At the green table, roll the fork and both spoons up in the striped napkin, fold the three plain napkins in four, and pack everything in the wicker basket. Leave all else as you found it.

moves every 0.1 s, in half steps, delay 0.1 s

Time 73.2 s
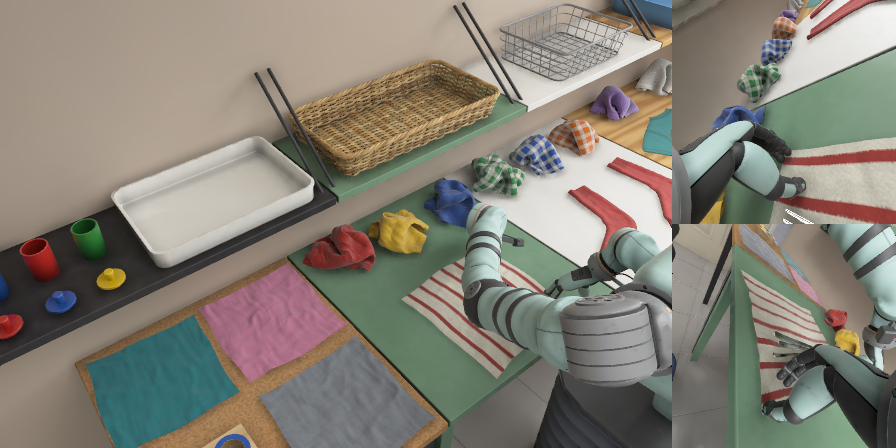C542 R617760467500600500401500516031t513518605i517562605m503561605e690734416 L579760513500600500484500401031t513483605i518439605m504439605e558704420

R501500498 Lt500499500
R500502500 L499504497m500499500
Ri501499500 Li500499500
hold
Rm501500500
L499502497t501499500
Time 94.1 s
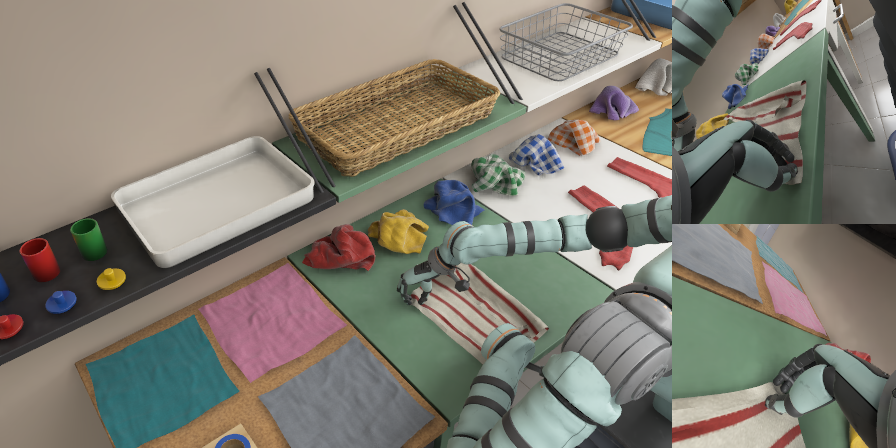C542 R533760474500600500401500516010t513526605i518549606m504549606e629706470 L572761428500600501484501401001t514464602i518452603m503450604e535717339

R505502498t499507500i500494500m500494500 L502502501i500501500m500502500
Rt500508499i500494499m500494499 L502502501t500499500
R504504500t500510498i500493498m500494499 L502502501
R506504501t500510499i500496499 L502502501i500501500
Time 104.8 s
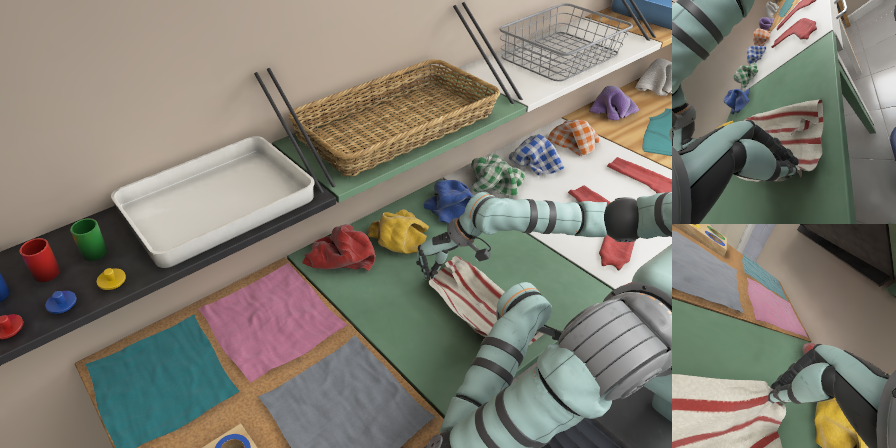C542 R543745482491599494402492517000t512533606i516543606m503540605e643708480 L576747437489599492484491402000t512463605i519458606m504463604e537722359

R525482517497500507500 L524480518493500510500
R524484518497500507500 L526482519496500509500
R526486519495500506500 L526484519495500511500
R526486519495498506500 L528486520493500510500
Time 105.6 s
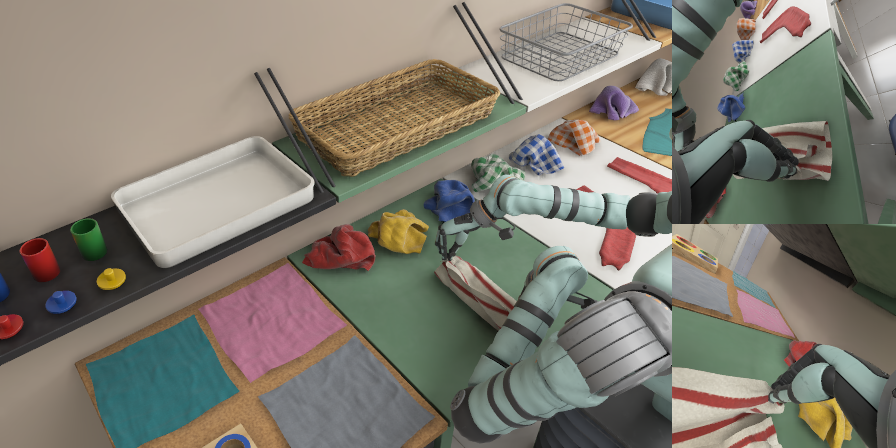C542 R553740491481597486403484517000t512533606i516543606m503540605e657709485 L587741446475595482487478403000t512463605i519458606m504463604e552727382

R529496518494500508500 L529496518493500510500e526494543
R527500518497500507500 L530500521493500510500e510484549
R526502519497500507500 L528502520494502508500e504480551
R526504519494500508500 L528504520494500508500e505480549
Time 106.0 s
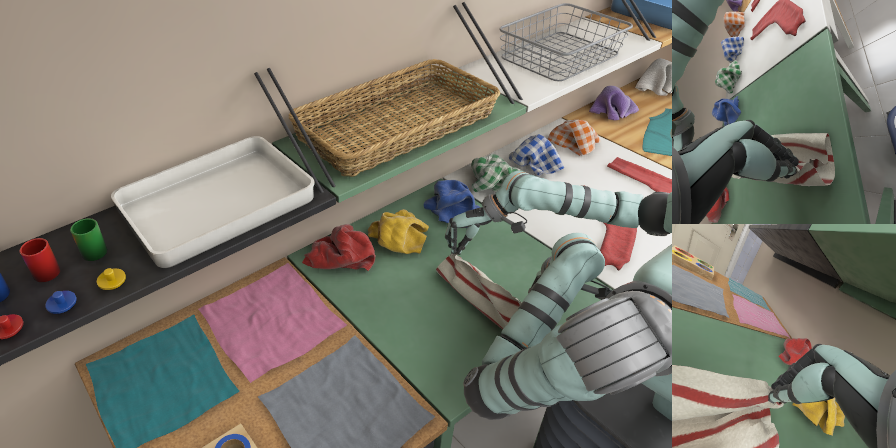C542 R559740495476596483404479518000t512533606i516543606m503540605e662710486 L592741450468592477488472405000t512463605i519458606m504463604e556726389

R529506518494500508500 L528506520493500510500e507478550
R529506518494500508500 L529508518493500510500e506474547
R525508517494500508500 L527508518494500508500e506472547
R523508518494500508500 L525508517496500509500e506470547
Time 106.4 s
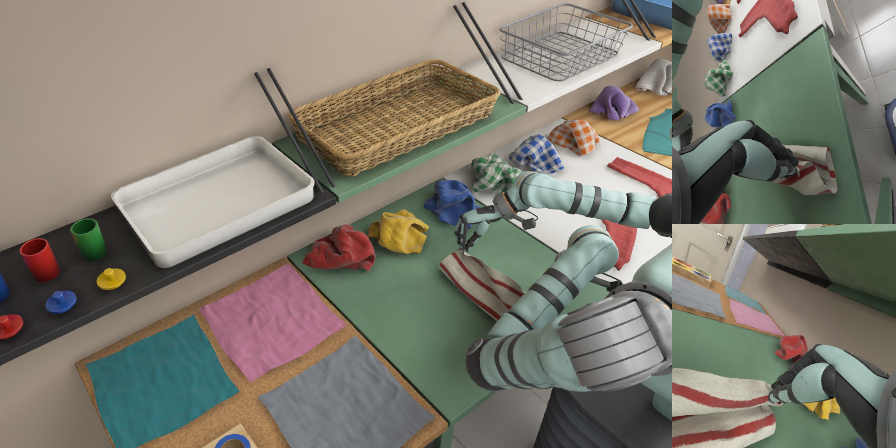C542 R565742500470593478405474519000t512533606i516543606m503540605e669712486 L598743454461588472491466406000t512463605i519458606m504463604e558721400

R523512516495500506500 L525510517496500509500e507468546
R522512515495500506500 L525512517494500508500e510466545
R522514515494500508500 L523514516494500508500e510466543
R520516514496500509500 L524516514495500506500e514468540
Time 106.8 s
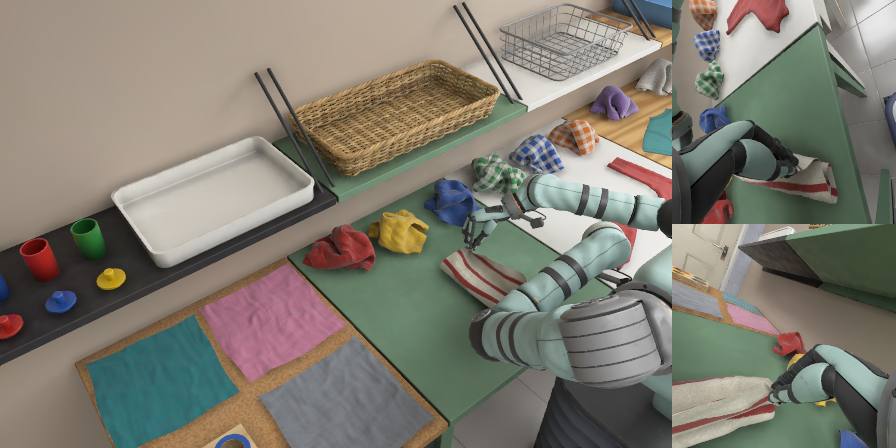C542 R569745504465590474407469520000t512533606i516543606m503540605e674713485 L604747459455583468494461408000t512463605i519458606m504463604e560714410

R519516511497500507500 L521516512495500506500e516472532
R514512509497500505500 L517514511495500506500e518478527
R509510504496500503500 L513510506e513484520
R505506503496500503500 L507504503499500502500e505486513
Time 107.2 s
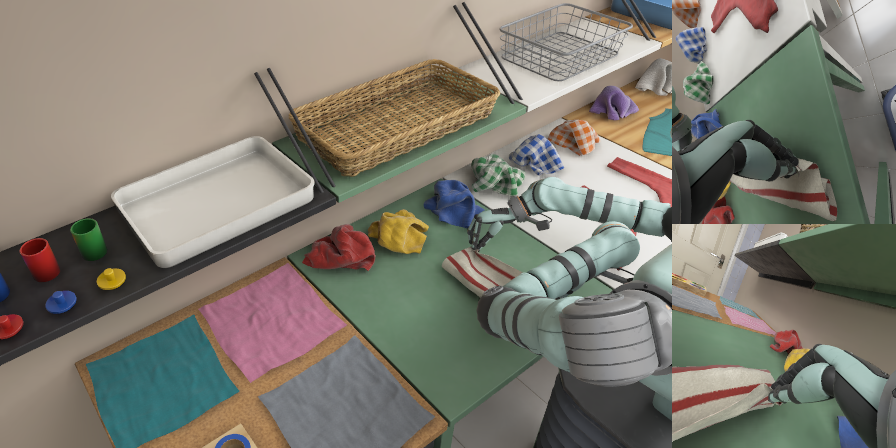C542 R573749506460587471409465521000t512532606i516543606m503540605e676715483 L608751462450579464496457410000t512463605i519458606m504463604e565707419

L504500500e503490508
hold
hold
hold
hold
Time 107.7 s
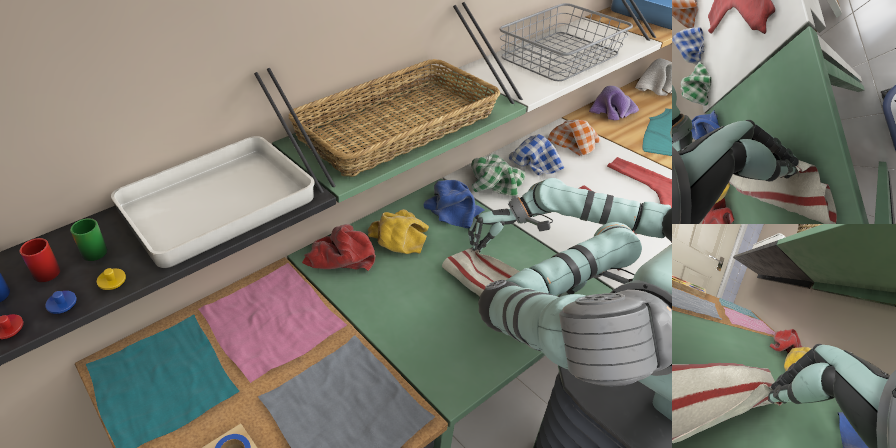C542 R573749507459586470409465522000t512532606i516543606m503540605e676715482 L609751462450579464496457410000t512463605i519458606m504463604e565706420

L497496496
R497496496
hold
L499498497
hold
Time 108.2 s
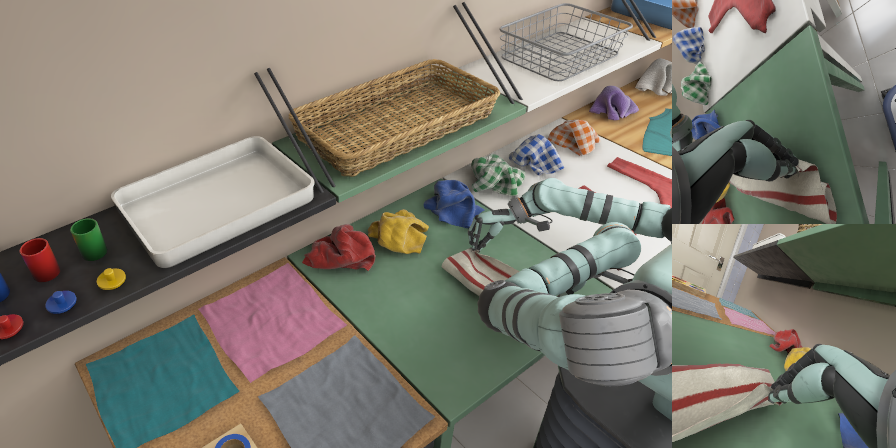C542 R573749507459586470409465522000t512532606i516543606m503540605e676715482 L608751462450579464496457410000t512463605i519458606m504463604e565706420

hold
R504500500 L503498499e501492507
R508502502 L505500503e503486512
R511504505 L511504505e509486513
R514508507 L516508508e514486513
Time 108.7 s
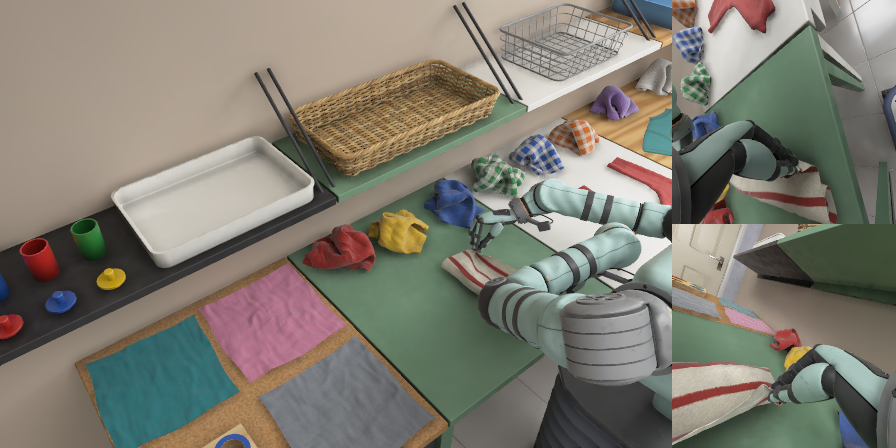C542 R574750507459586470409465522000t512532606i516542606m503540605e677716482 L609752463450579464496457410000t512463605i519458606m504463604e566704422

R516510508 L515510510e515486514
R515512510 L514510509e514488513
R514514509 L513510506e513488511
R514514507 L511510505e513488511
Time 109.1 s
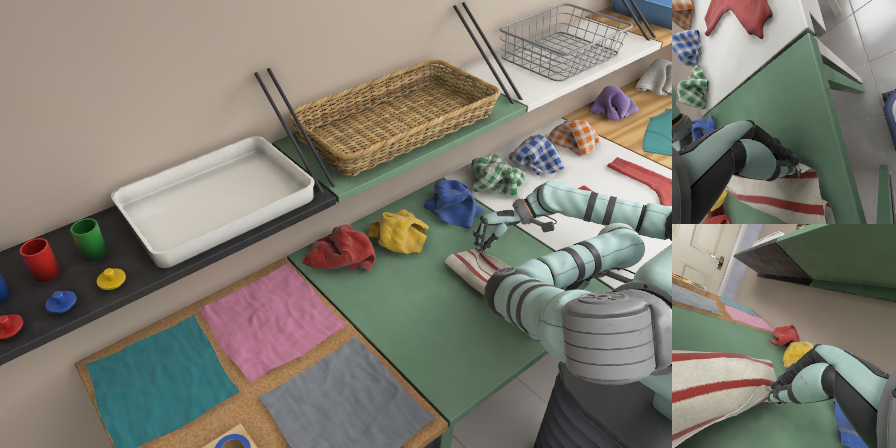C542 R578753510459586470409465522000t512532606i516542606m503540605e678716481 L613755465450579464496457410000t512463605i519458606m504463604e569701424

R509508504 L509508504e509488509
R505504503 L504504500e505490507
R503500499 L501500498e502492505
R501498498
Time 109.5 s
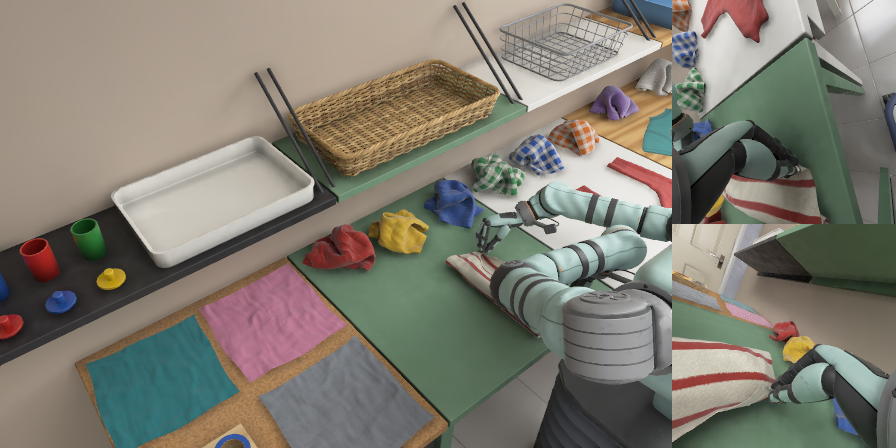C542 R580756511459586470409465522000t512532606i516542606m503540605e678717481 L614757466450579464496457410000t512463605i519458606m504463604e571699426

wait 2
Li496516493
Rt501512496i501494498m500501499 Lt503487494i497510496m500499499
Rt501498498i502507500m500511500 Lt502503499i498495500m499486502
Rt500488499i501515501m500519501 Lt501516500i499484500m499477503
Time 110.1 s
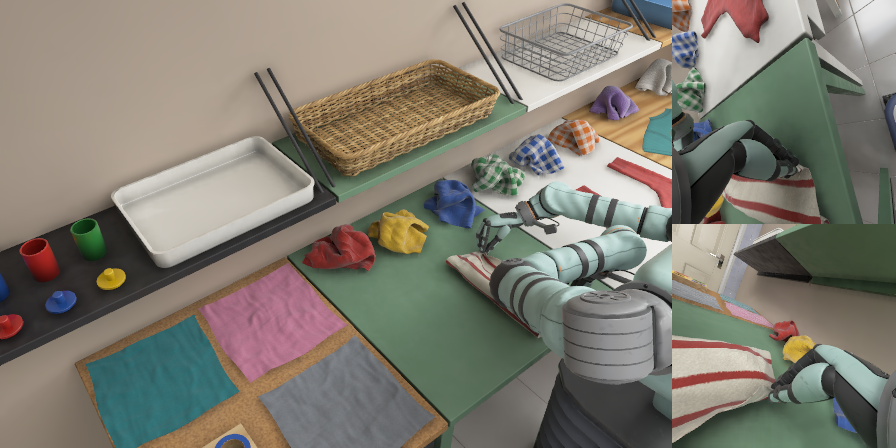C542 R580756511459586470409465522000t512532606i517543606m503541605e678717481 L614757466450579464496457410000t511463604i518457606m504461604e571699426

Rt500486498i500516499m500517500 Lt503519500i500482499m500483501
Ri500513499 Lt502517500i500482499m500489500
Rt500494499i500506499 Lt500508500i500493499
Rt500498500 Lt500502500
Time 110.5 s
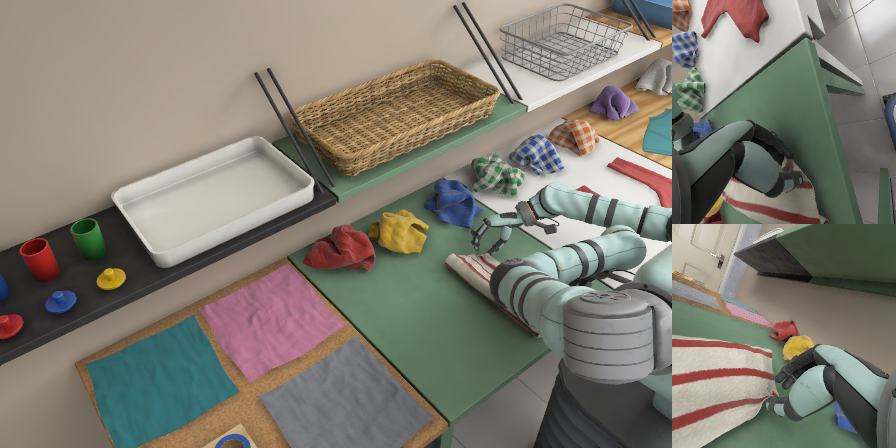C542 R580756511459586470409465522024t512521604i517558605m503558605e678717481 L614757466450579464496457410025t513479604i518441605m503442606e571699426

hold
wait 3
R503492499 L504492500
R507486503 L509486500e506482512
R512476508 L514476502e507468521
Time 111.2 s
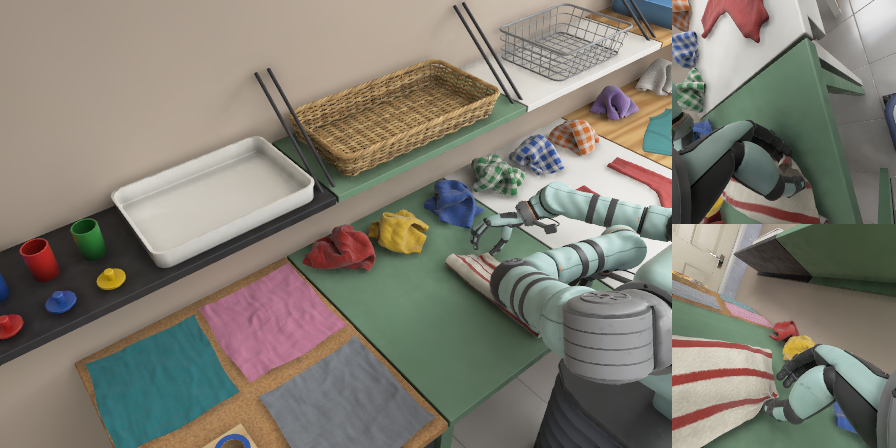C542 R580755511459586470409465522028t512519604i518560605m503560605e679717481 L615757467450579464496457410029t513481604i518440605m503440606e571699426

R514470511 L516468503e506460525
R516470512504498495500 L509464500503502493500e486458520
R515474510509496491500 L497462496508504484500e461462512
R511476505511494490500 L488464492510504480500e445474503
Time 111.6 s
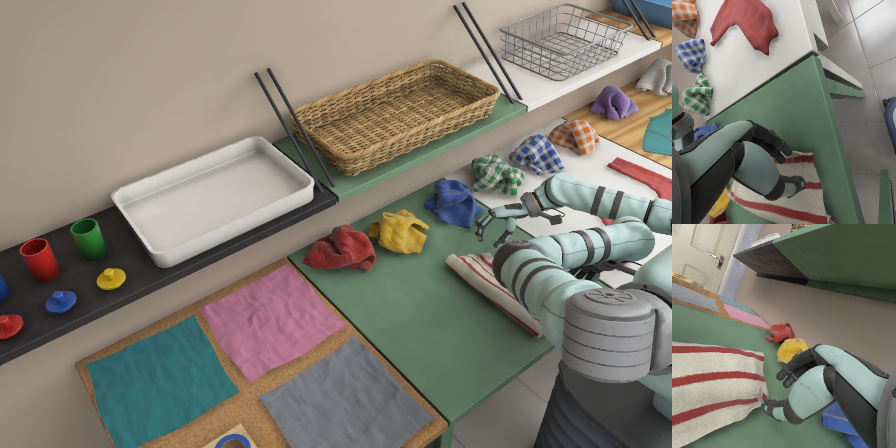C542 R583750514461587471408466521028t512519604i518560605m503560605e682714484 L617751468451580466495458409029t513481604i518440605m503440606e571691431

R511480505511494490500 L484466488511504481500
R512480503511492490500 L481466489511504481500
R513482502511492490500 L480470490510504480500
R512484499510494489500 L477474489511504481500
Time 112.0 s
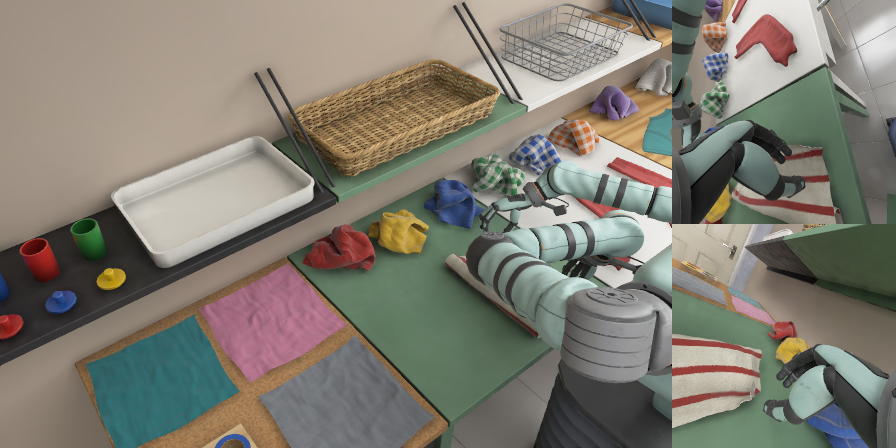C542 R586746516469592477405471513028t512519604i518560605m503560605e684710487 L615744466463589475486468406029t513481604i518440605m503440606e558687430

R509486495510494489500 L473476487511504481500
R505486494511492490500 L473480487511506481500
R505486494510492489500 L473486487508506484500
R505488494509492491500 L471488486506508487500
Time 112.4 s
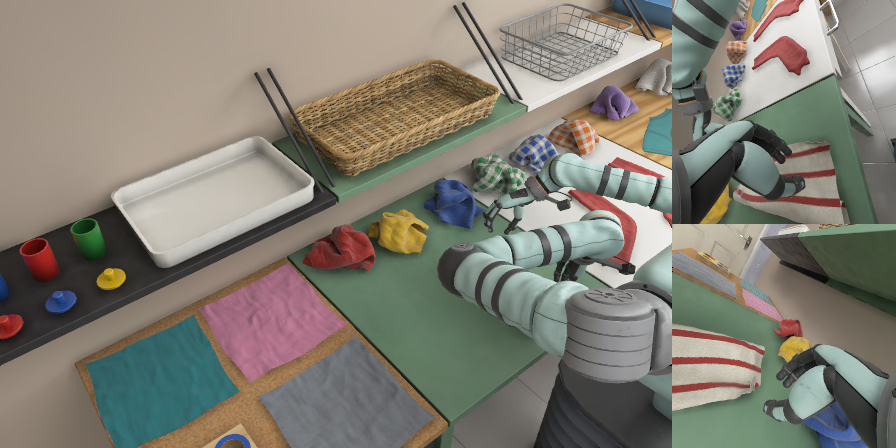C542 R588744516477596484403478506028t512519604i518560605m503560605e685706490 L610739464476596484478479405029t513481604i518440605m503440606e545688424

R506490492508492493500 L468488484505510489500
R504488491506490492500 L464490483505510489500
R505488489506490492500 L460490481504510491500
R505490489508492493500 L456490481504510491500
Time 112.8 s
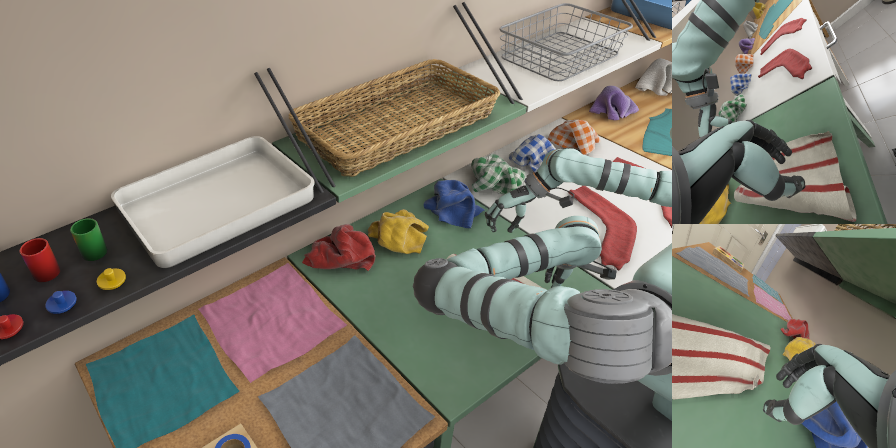C542 R590742515485598488401485499028t512519604i518560605m503560605e685703492 L603737462484598490470485406029t513481604i518440605m503440606e534689415

R505490489508492493500 L452492479504510491500
R505490489506490492500 L449492477506510492500
R506490487506490492500 L447494477504510491500
R508492488506490492500 L443494475504510491500
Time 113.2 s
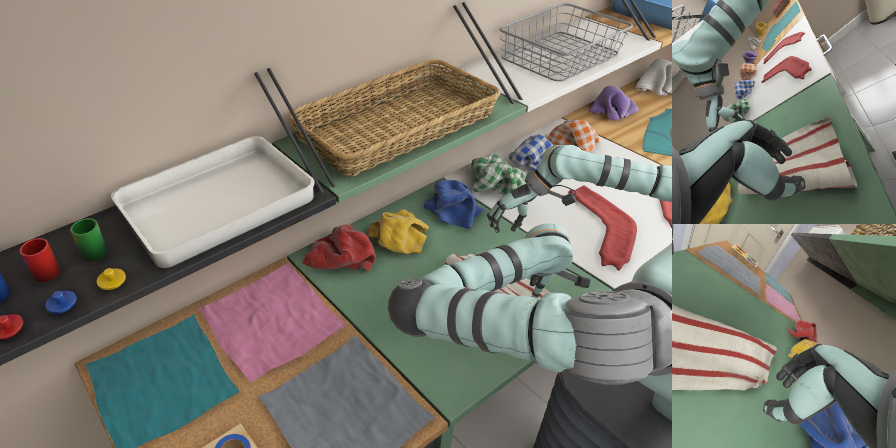C542 R591741513492599493401491490028t512519604i518560605m503560605e686701494 L591736457491600495460492409029t513481604i518440605m503440606e519688400

R508494488508490493500 L442494474504510491500
R508494488508492493500 L447496477504510491500
R507494490505494494500 L454496480503508493500
R503496493503496495500 L468498484503506495500
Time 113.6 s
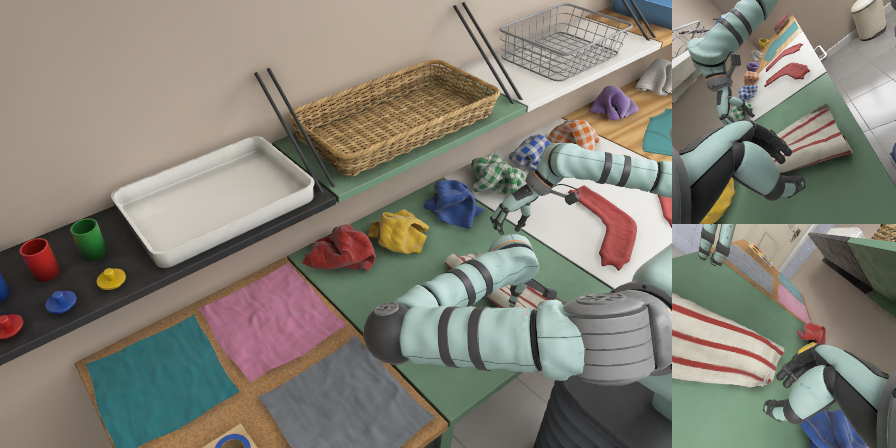C542 R593740512497600498401497484028t512519604i518560605m503560605e686699495 L580735453497600499454498411029t513481604i518440605m503440606e512685388

R503498495502496496500 L480498490
L489498495
hold
hold
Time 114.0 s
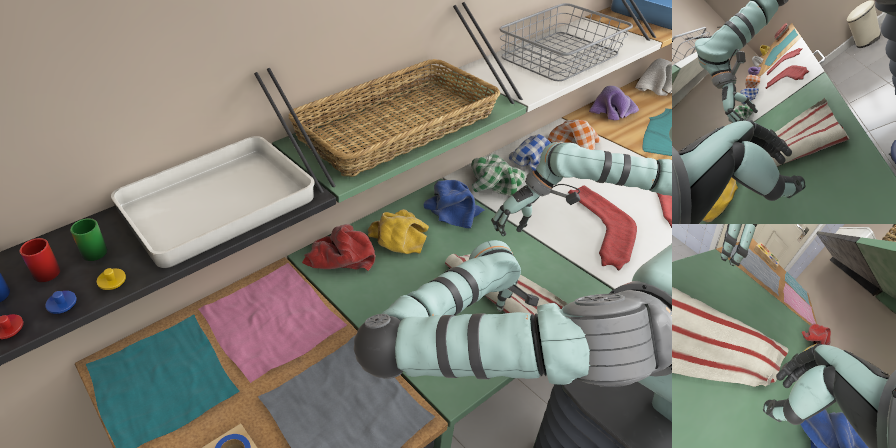C542 R594740511500600500402500481028t512519604i518560605m503560605e686698496 L575735451500600500451500413029t513481604i518440605m503440606e509682381

hold
R501496498
L503498499
hold
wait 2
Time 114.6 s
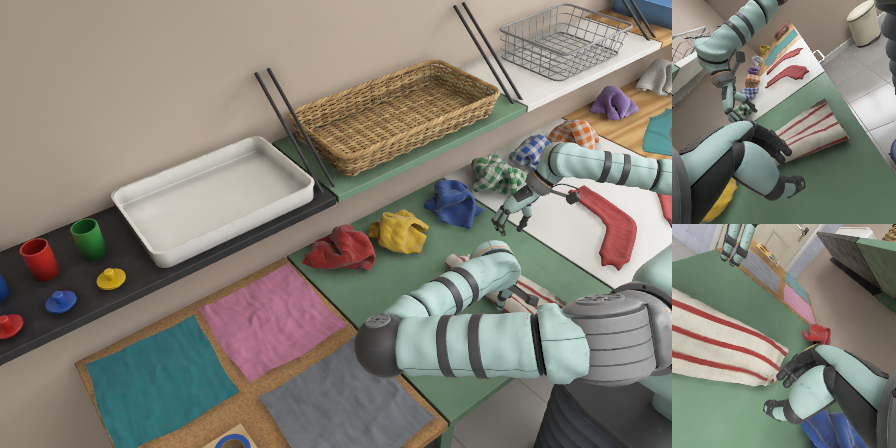C542 R594740511500600500402500481028t512519604i518560605m503560605e686698496 L575735451500600500451500413029t513481604i518440605m503440606e510683381

R499496493t500494500i500506500m500506500 L499496497
R495496487500496500500t500488500i500511500m500512500 L495496496
R490498480500492500500t500483500i500516500m500516500 L489496495500496500500
R485498471500488500500t500486500i500513500m500514500 L483496494500494500500
R482498464500486500500i500508500 L477494493500492500500
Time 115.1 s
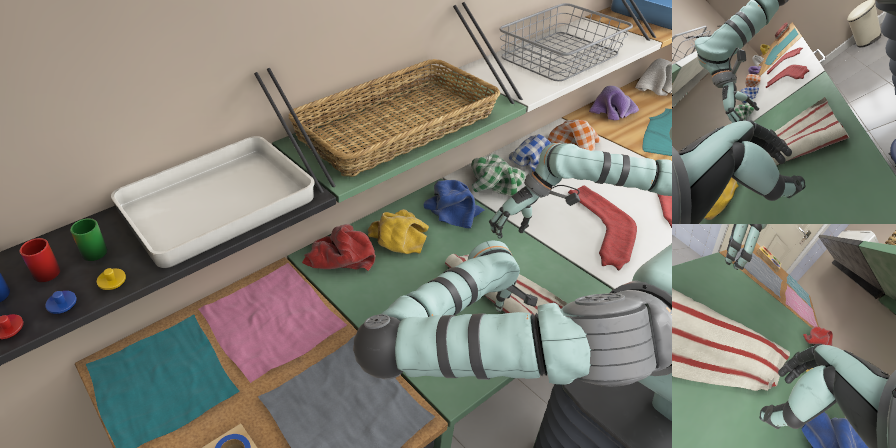C542 R592740508500600500402500478049t512509604i518570605m503570605e685699496 L574735450500600500452500412029t513481604i518440605m503440606e509682380

R479500461500484500500 L474492494500490500500
R480502459500484500500 L472492493500490500500
R483502463500484500500 L470494492500492500500
R483502465500484500500 L470494494502492501500
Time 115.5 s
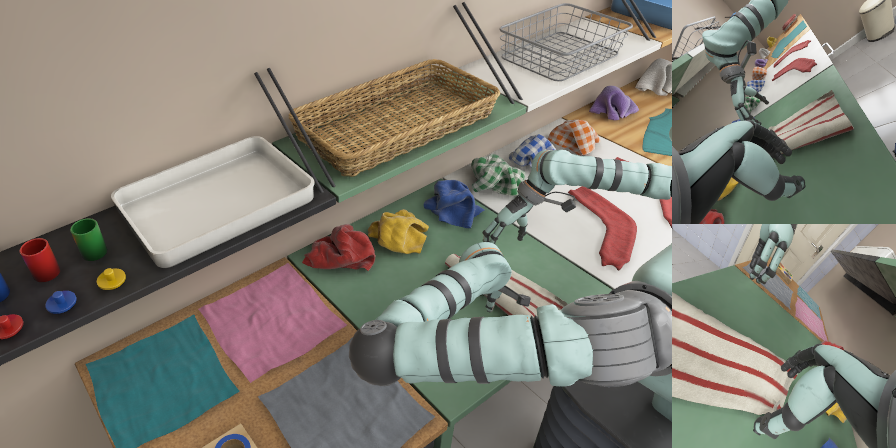C542 R587741499500600500406500466066t512500604i518578605m503579605e679700495 L567734449500600500459500409029t513481604i518440605m503440606e507679374

R483502465500484500500 L469492496502490501500
R485502466502484501500 L470492494500490500500
R487504467500484500500 L468492493500490500500
R489506468500488500500 L464492496500488500500
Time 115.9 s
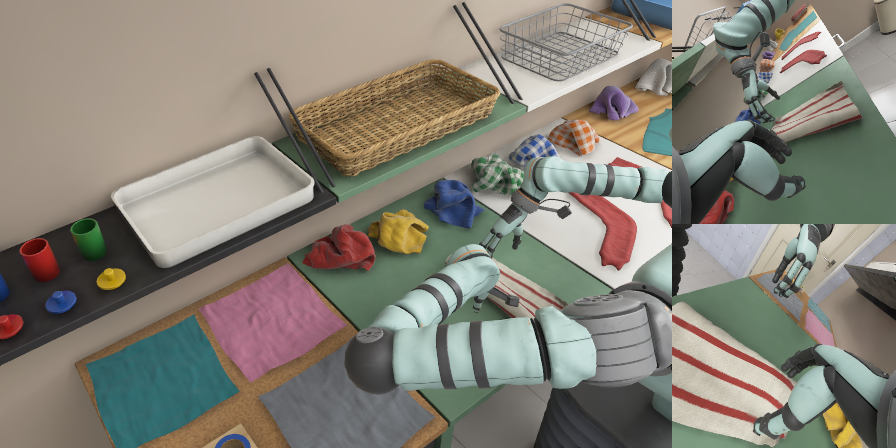C542 R584742492500600500411500454066t512500604i518578605m503579605e675701495 L560733448500600500466500406029t513481604i518440605m503440606e506676369

R491506469499490502500 L461492497500486500500
R491508469499492502500 L458490495499486502500
R491512469500492500500 L458490495499486502500
R492514471500492500500 L459490498500486500500
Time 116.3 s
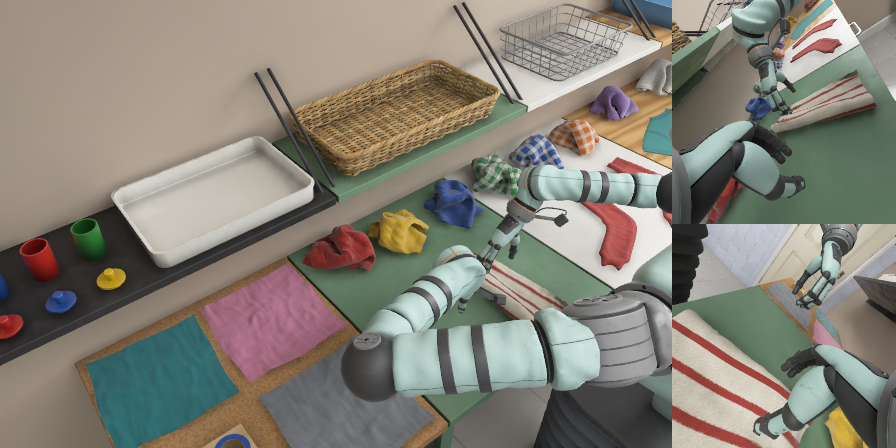C542 R581744486500600500414500448066t512500604i518578605m503579605e672703493 L552732447500600500474500403029t513481604i518440605m503440606e505674365

R494516475500492500500 L459492498500486500500
R496518480500492500500 L462494500500486500500
R498520486500494500500 L469494500500486500500
R498526490 L478496500500490500500
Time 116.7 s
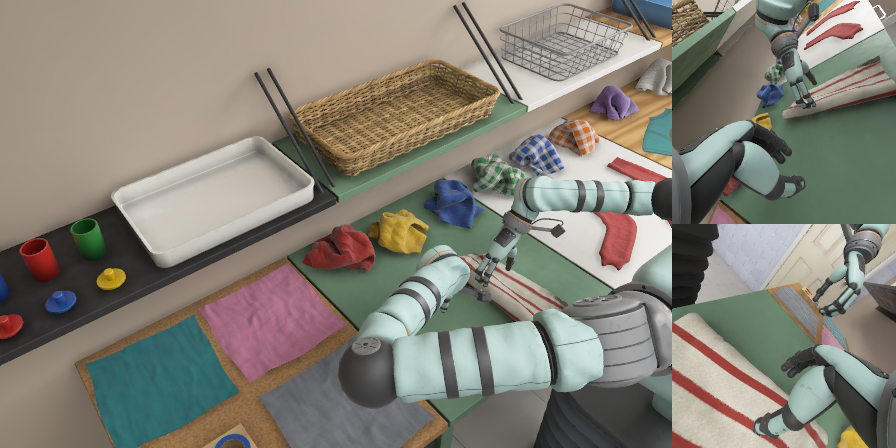C542 R580749481500600500418500442066t512500604i518578605m503579605e669706491 L542731447500600500486500401029t513481604i518440605m503440606e504670361

R500530496 L484496501502494501500
R501530498 L488496503502496501500
R502528496 L490496502499496502500
R501522498
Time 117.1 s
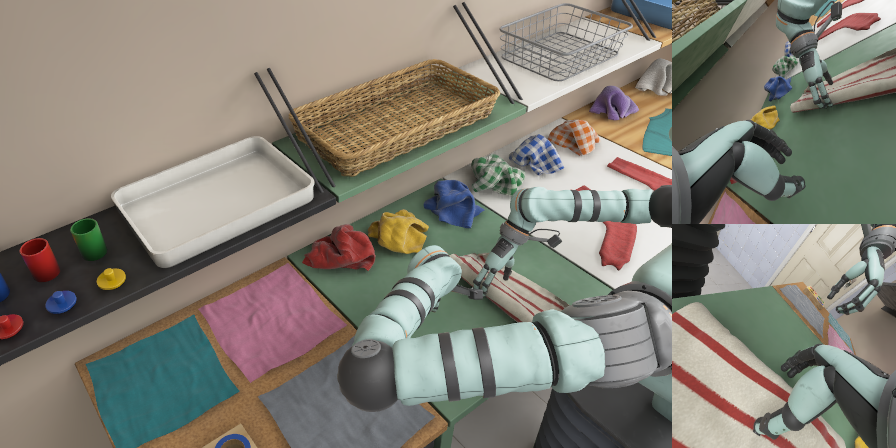C542 R579756480500600500419500442066t512500604i518578605m503579605e669709488 L538730448500600500491501400029t513481604i518440605m503440606e504670360

R503514499 L500498500500498500500
hold
hold
hold
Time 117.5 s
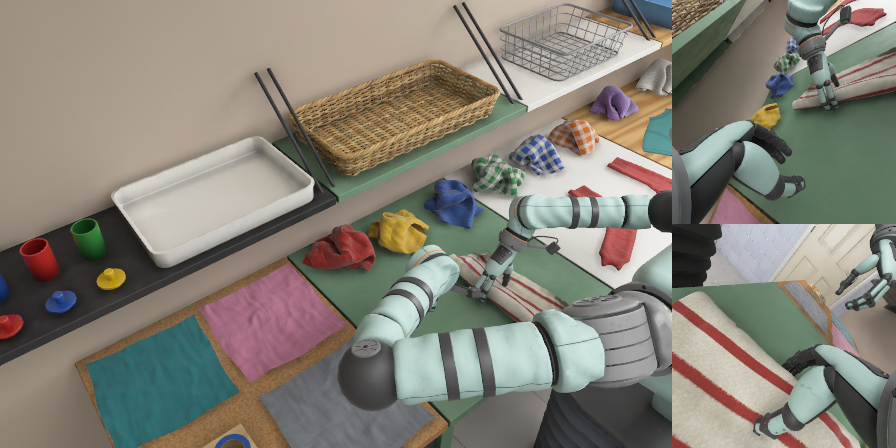C542 R579759479500600500419500442066t512500604i518578605m503579605e669710487 L537731448500600500493500400029t513481604i518440605m503440606e504670360

hold
L503496499
R504498502
hold
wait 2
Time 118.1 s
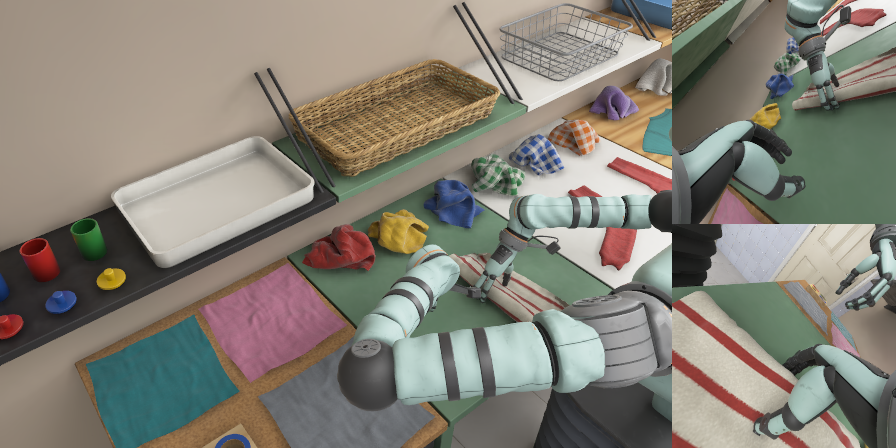C542 R579759480500600500419500442066t512500604i518578605m503579605e669710487 L537730448500600500493500400029t513481604i518440605m503440606e504670360

Rt500506500i500495500m500495500
hold
Ri500495500m500495500
Rt500505500i500495500m500495500
Rt500505500i500495500m500495500
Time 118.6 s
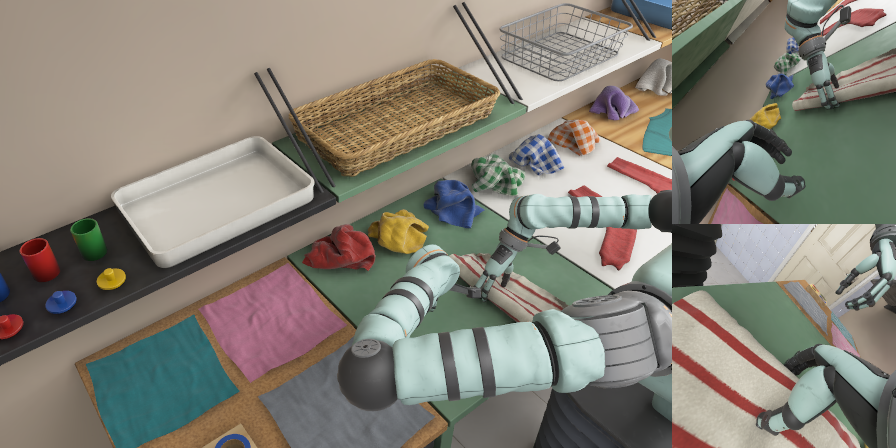C542 R579759480500600500419500442054t512506604i518572605m503573605e669710487 L537730448500600500493500400029t513481604i518440605m503440606e504670360

Rt500505500i500495500m500495500
Rt500505500i500495500m500495500
Rt500505500i500495500m500495500
Ri500495500m500495500
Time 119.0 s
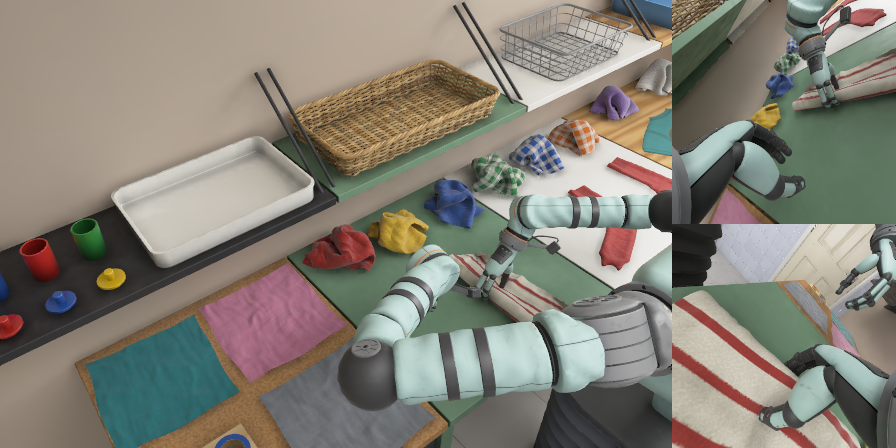C542 R579759480500600500419500442042t512512604i517566605m503567605e669710487 L537730448500600500493500400029t513481604i518440605m503440606e504670360

Rt500504500i500495500m500495500
Rt500504500i500495500m500495500
Rt500504500i500495500m500495500
Rt500504500i500495500m500495500
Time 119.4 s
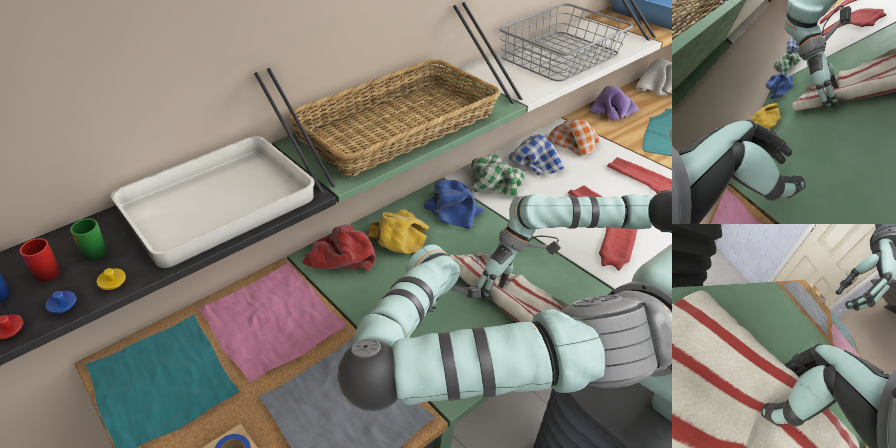C542 R579759480500600500419500442032t512516604i517560605m503561605e669710487 L537730448500600500493500400029t513481604i518440605m503440606e504670360

Rt500504500i500495500m500495500
Rt500504500i500495500m500495500
Rt500505500i500495500m500495500
Rt500505500i500494500m500495500
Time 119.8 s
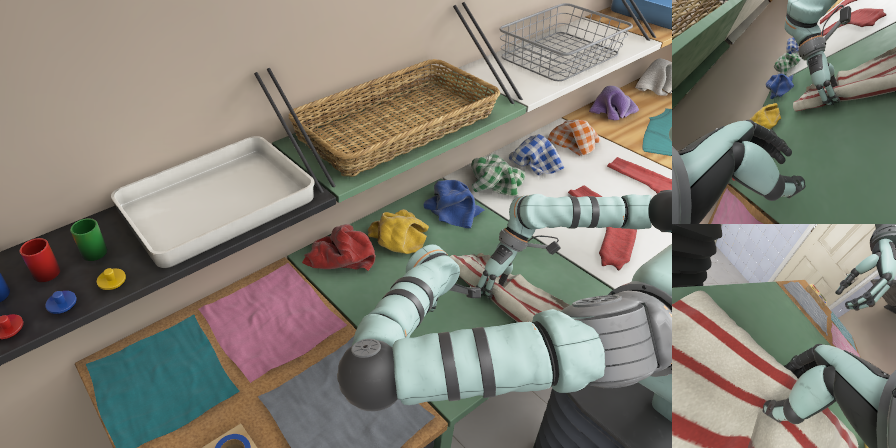C542 R579759480500600500419500442024t512519605i517556606m503555605e669710487 L537730448500600500493500400029t513481604i518440605m503440606e504670360

Rt500505500i500494500m500495500
Rt500505500i500494500m500495500
Rt500506500i500492500m500494500
Rt501507499i500492499m500494499
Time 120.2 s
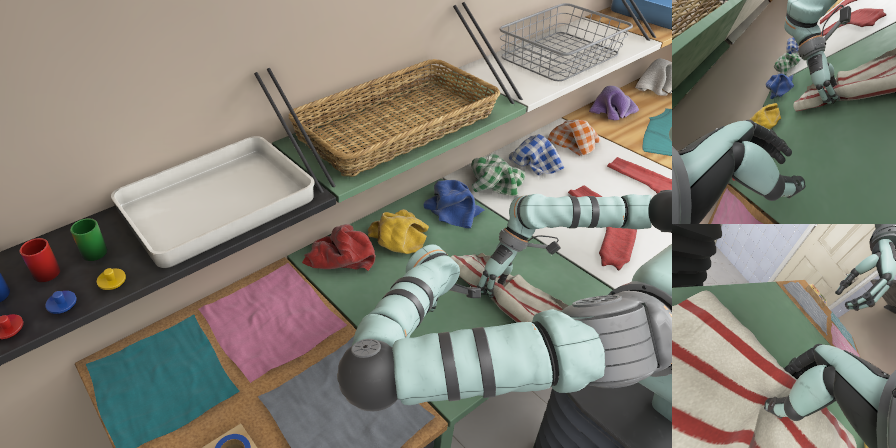C542 R579759480500600500419500442015t512523605i518550607m503550606e669710487 L537730448500600500493500400029t513481604i518440605m503440606e504670360

Rt501508499i500491498m500493499
Rt500503499i500490498m500493499
Ri500495499
Rt501511497i499493497m501497498
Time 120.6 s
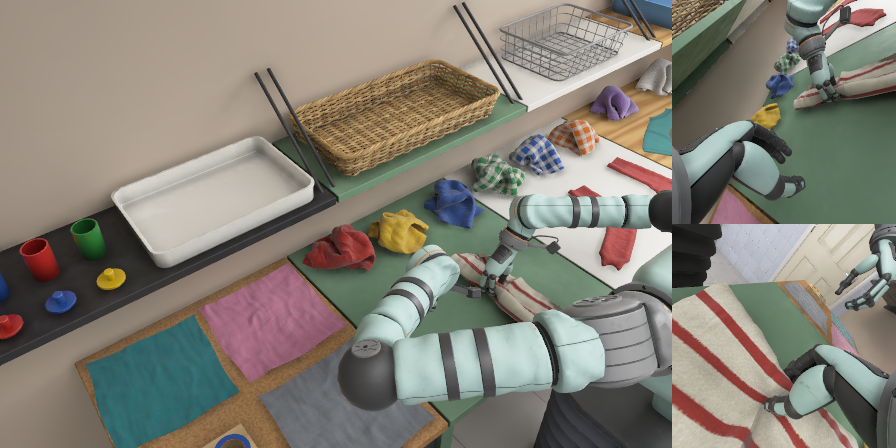C542 R579759480500600500419500442012t512521605i518545606m503546606e669710487 L537730448500600500493500400029t513481604i518440605m503440606e504670360

Rt501515497i499493497
hold
hold
hold
